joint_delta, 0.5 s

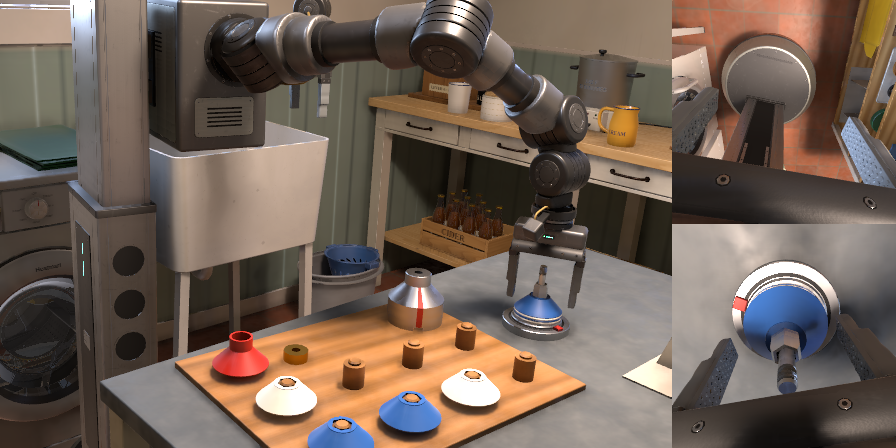R joints -49 111 11 83 -51 18 65, 395 -672 59, 0 0 -100, -59 81 0, 88. L joints 121 -3 -89 124 -71 25 -139, 317 -18 262, 0 0 -100, 0 -100 0, 110. Torso joints 717. Base. Camera -537 -1473 536, 52 80 -30, 85 -53 6

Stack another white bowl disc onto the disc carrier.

R766467381527345501421503 L501498501499500501501500 B500500500
